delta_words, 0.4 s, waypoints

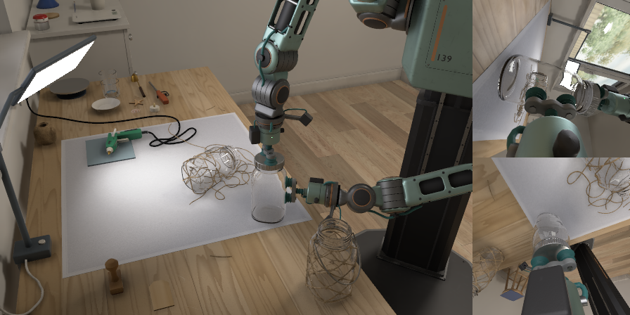R 66 615 980, -2 100 -1, -16 0 99, 0. L 105 691 965, -97 -1 23, 1 -100 -1, 0. Camera 777, -1 52 85, 100 2 0

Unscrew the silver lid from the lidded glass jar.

R left 1 down 7 away 1 cw 4 L up 1 away 4 cw 1
